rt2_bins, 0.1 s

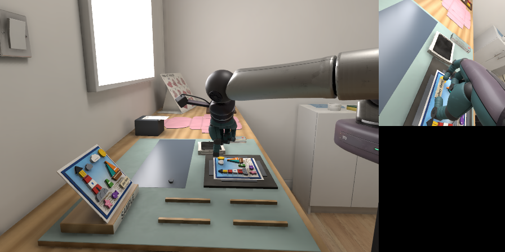R 503 -113 875, 0 -2 -100, -31 -95 2, 24, tips 17 20 107, 17 73 108, 6 44 67, -10 41 60, -21 40 54. Base. Camera 703 597 1123, -16 -96 -22, -99 17 -2

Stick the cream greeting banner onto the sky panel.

0 112 128 125 128 128 128 231 128 128 128 128 128 128 128 128 128 128 128 128 128 128 128 128 128 128
